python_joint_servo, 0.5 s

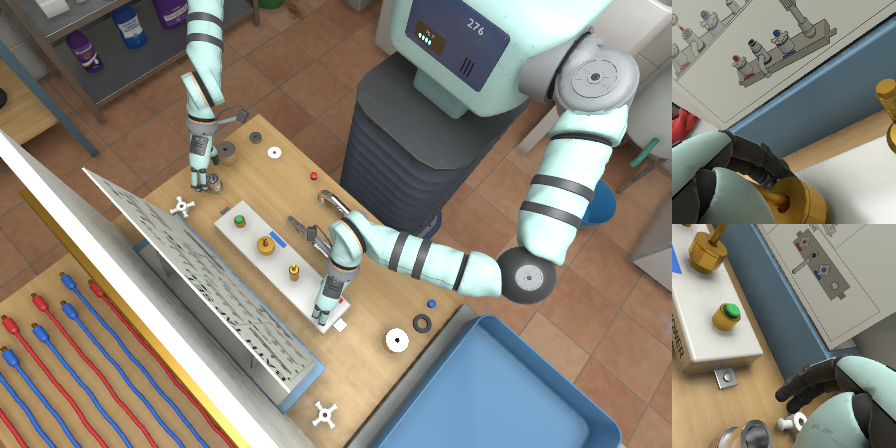R joints 51 65 -71 98 65 -37 37, 502 -242 69, 0 0 -100, 86 50 0, 59, tips 12 3 104, 20 75 105, 6 75 105. L joints 58 39 -75 94 58 -101 134, 511 154 56, 0 0 -100, -88 -48 1, 36, tips 13 -15 104, 20 -64 105, 5 -63 105. Torso joints 298. Base. Camera 653 234 881, -32 -21 -92, -71 70 9
right.servo_j([0.894, 1.136, -1.245, 1.705, 1.140, -0.648, 0.637])
right.gripper.move(0.059)
right.move_thumb(0.012, 0.003, 0.104)
right.move_index(0.020, 0.075, 0.105)
right.move_middle(0.006, 0.075, 0.105)
left.servo_j([1.018, 0.672, -1.303, 1.641, 1.012, -1.758, 2.347])
left.gripper.move(0.036)
left.move_thumb(0.013, -0.015, 0.104)
left.move_index(0.020, -0.064, 0.105)
left.move_middle(0.005, -0.063, 0.105)
torso.move(0.298)
base.move(0.000, 0.000, 0.000)

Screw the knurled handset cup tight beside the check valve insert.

right.servo_j([0.894, 1.136, -1.244, 1.706, 1.139, -0.650, 0.639])
right.gripper.move(0.060)
right.move_thumb(0.013, 0.004, 0.104)
right.move_index(0.021, 0.076, 0.106)
right.move_middle(0.005, 0.076, 0.105)
left.servo_j([1.012, 0.721, -1.318, 1.680, 0.931, -1.618, 2.177])
left.gripper.move(0.016)
left.move_thumb(0.016, -0.047, 0.095)
left.move_index(0.019, -0.047, 0.102)
left.move_middle(0.005, -0.048, 0.101)
